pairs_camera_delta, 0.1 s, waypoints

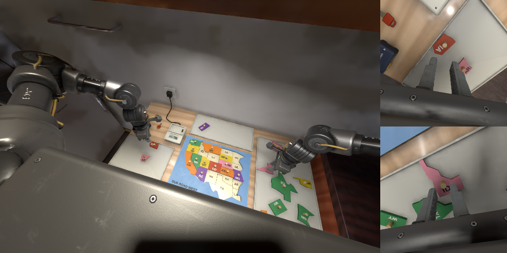R 432 210 666, 0 56 83, 51 -72 48, 24. L -228 62 697, 0 56 83, 14 82 -55, 24. Base. Camera 728, 0 -56 -83

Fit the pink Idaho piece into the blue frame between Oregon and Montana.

R: position x=-1 y=+4 z=+6 rotation rx=+0.0 ry=+0.0 rz=-0.1 | L: position x=+0 y=+0 z=+0 rotation rx=+0.1 ry=+0.2 rz=-0.4 | base forward=+0 left=+0 turn_left=-0.1
